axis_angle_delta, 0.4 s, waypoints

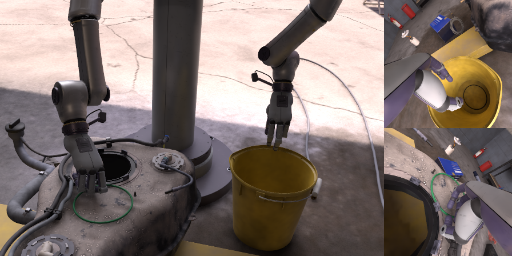R 646 -155 350, 11 -12 -99, 77 63 1, 1, tips 17 34 113, 25 67 114, 5 37 99, -11 30 88. L 298 340 355, -11 0 -99, -99 0 11, 54, tips 26 -14 137, 24 -73 138, 6 -94 138, -11 -30 88. Camera 1513 129 1048, -87 -3 -49, -7 100 6

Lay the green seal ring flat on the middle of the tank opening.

right position: 0.0 0.0 -0.3; rotation: 0.30 -0.95 -0.03 0.1; gripper: 0.1; thumb: 0.0 0.0 0.0; index: 0.0 0.0 0.0; middle: 0.0 0.0 0.0; ring: 0.0 0.0 0.0
left gripper: 5.3; thumb: 0.0 0.0 0.0; index: 0.1 0.0 -0.1; ring: 0.0 0.0 -0.1
